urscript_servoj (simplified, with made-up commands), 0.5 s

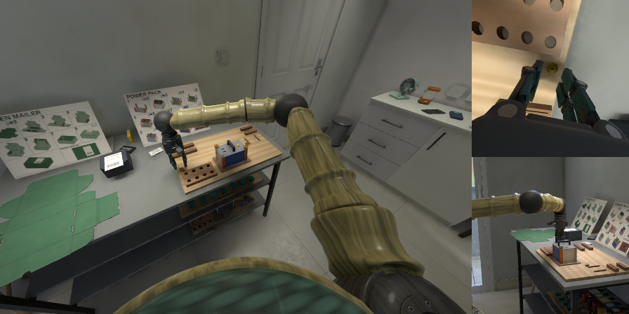R joints 97 18 79 92 96 82 -113, 750 89 65, 0 -1 -100, -10 99 -1, 36. Torso joints 561. Camera 130 -24 616, 71 -21 -67, -28 -96 0
servoj([1.6953, 0.3207, 1.3824, 1.6057, 1.6821, 1.4241, -1.9770])
rq_move(173)
set_torso([0.561])

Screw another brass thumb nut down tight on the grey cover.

servoj([1.6775, 0.3209, 1.3714, 1.6069, 1.6636, 1.4013, -2.0033])
